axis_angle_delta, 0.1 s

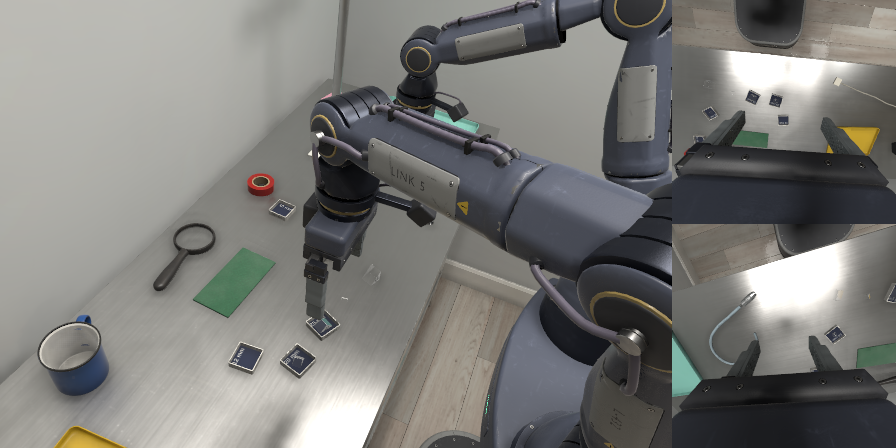R 465 -285 188, 0 0 -100, 16 99 0, 70. L 426 130 278, 0 0 -100, 0 100 0, 110. Camera 275 555 780, 26 -69 -68, -91 -42 8

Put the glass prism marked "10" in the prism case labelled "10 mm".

right position: 1.6 2.3 -1.9; rotation: 0.01 -0.05 -1.00 9.5; gripper: 3.0
left rotation: -0.56 -0.83 -0.05 0.1
